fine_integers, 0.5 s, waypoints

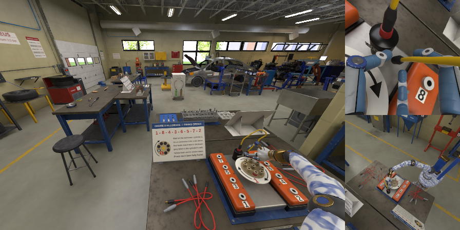R 757 -205 134, 64 46 -61, 56 -83 -4, 43, tips 0 -29 146, 26 15 146, -25 15 147. Base. Camera 29 174 752, 86 22 -46, 25 -97 0
75742,-20495,13367,-24773,-7282,-11957,4311,0,-2909,14648,2642,1484,14634,-2534,1465,14687,0,0,0

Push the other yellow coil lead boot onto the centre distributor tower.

75857,-20478,13081,-24772,-7282,-11960,115,0,-1244,14661,1353,719,14657,-1068,628,14619,3,4,0
